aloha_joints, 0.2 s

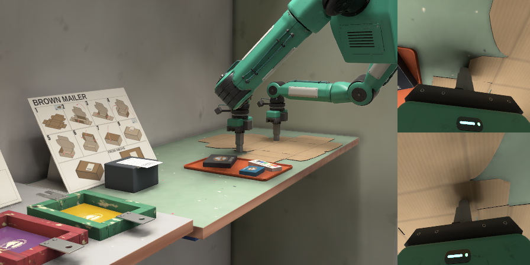R joints 36 6 -23 58 17 -91 0, 687 -196 15, -1 0 -100, 28 -96 0, 0. L joints 42 18 -63 75 44 -85 63, 605 93 18, -1 1 -100, 27 -96 -1, 0. Torso joints 795. Base. Camera -833 1399 418, 78 -60 -17, -61 -79 0
[0.731, 0.323, -1.091, 1.309, 0.775, -1.481, 1.099, 0.00, 0.629, 0.100, -0.396, 1.015, 0.298, -1.582, -0.002, 0.00, 0.795, 0.000, 0.000, 0.000]

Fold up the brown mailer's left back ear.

[0.753, 0.313, -1.078, 1.343, 0.787, -1.525, 1.117, 0.00, 0.630, 0.097, -0.398, 0.992, 0.297, -1.562, -0.005, 0.00, 0.794, 0.000, 0.000, 0.000]
